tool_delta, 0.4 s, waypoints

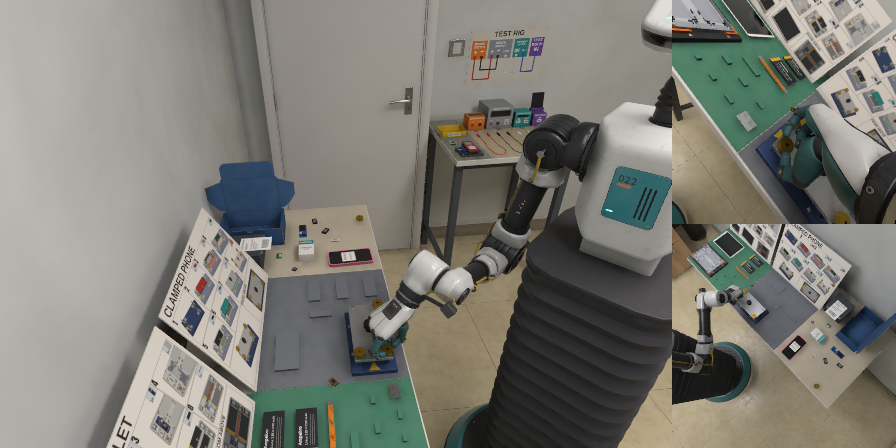R 88 788 658, 0 100 0, -89 0 -46, 12, tips 10 28 107, 20 66 108, 7 44 63, -9 41 57, -22 40 52. Base. Camera 839, -2 54 84, 100 4 0

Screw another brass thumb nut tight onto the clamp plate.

R498500501500500500508t506495499i497505499m500499508r499499506l501498504 B500500500
